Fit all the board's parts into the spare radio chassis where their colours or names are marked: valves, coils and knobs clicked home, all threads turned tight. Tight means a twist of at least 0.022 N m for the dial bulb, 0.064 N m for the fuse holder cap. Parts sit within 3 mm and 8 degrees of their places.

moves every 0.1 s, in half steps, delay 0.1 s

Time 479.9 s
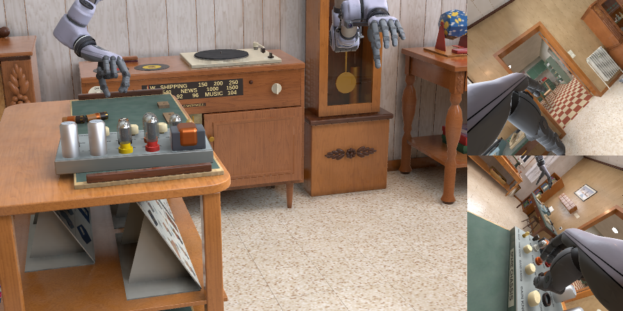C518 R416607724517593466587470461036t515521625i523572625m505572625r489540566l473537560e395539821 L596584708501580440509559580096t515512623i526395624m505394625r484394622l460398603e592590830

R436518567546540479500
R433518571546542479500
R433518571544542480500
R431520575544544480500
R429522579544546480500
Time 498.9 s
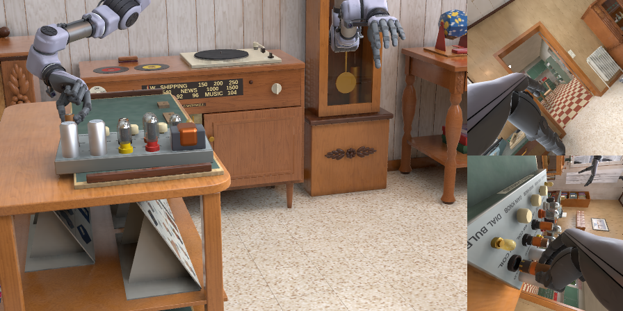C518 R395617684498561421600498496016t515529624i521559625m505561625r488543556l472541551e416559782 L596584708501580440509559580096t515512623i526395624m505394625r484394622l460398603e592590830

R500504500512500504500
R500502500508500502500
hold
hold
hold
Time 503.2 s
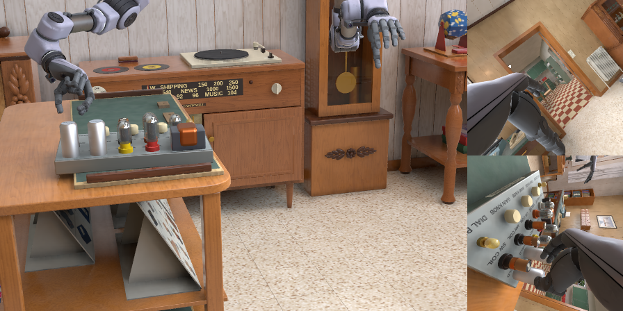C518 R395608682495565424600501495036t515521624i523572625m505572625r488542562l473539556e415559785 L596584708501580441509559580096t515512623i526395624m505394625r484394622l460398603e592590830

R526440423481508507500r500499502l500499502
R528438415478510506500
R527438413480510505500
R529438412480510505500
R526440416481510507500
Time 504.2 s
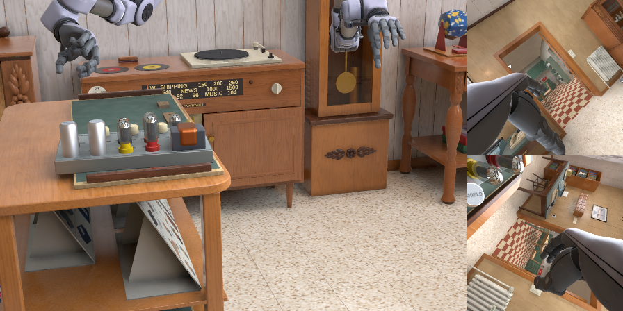C518 R407577642478538410598505479036t515521624i523572625m505572625r489540566l473537559e429554762 L596584708501580440509559580096t515512623i526395624m505394625r484394622l460398603e592590830

hold
hold
hold
hold
hold
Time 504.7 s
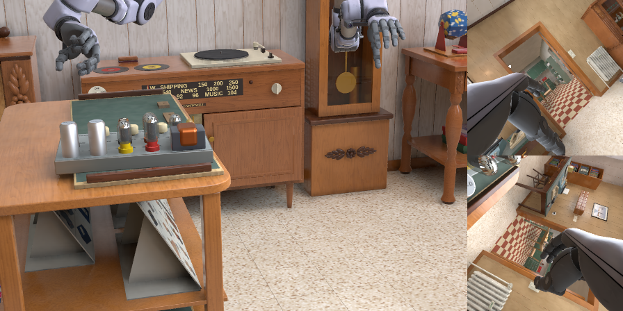C518 R407575640476536410597506477036t515521624i523572625m505572625r489540566l473537559e430554761 L596584708501580440509559580096t515512623i526395624m505394625r484394622l460398603e592590830

hold
hold
hold
hold
hold
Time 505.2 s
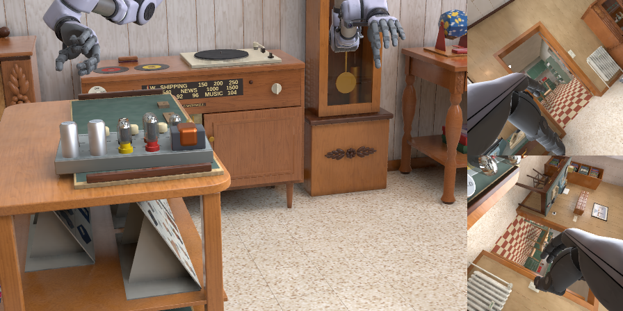C518 R407575640476536410597506477036t515521624i523572625m505572625r489540566l473537559e430554761 L596584708501580440509559580096t515512623i526395624m505394625r484394622l460398603e592590830

done
